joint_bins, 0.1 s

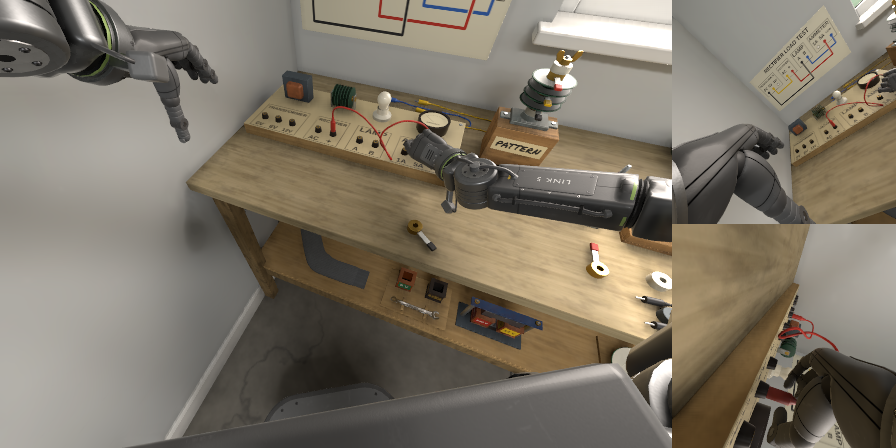R joints 78 65 -104 108 -22 -36 41, 619 -296 61, 81 -43 -39, 52 84 16, 14, tips 11 21 90, 14 57 91, 6 37 56, -9 34 49, -19 35 43. L joints 145 48 -122 126 79 -52 66, 487 118 281, 23 -7 -97, -92 29 -24, 81, tips 13 10 103, 18 -89 104, 3 -90 105, -11 -90 102, -24 -88 86. Torso joints 622. Base. Camera 125 -11 482, 58 -9 -81, -15 -99 0

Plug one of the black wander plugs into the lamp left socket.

134 132 127 138 137 124 120 45 128 128 128 128 128 128 128 128 129 128 128 128 128 128 129 128 128 128 128 128 128 128 255 128 128 128 128 128 128 128 128 128 128 128 128 128 128 128 128 128 128 128
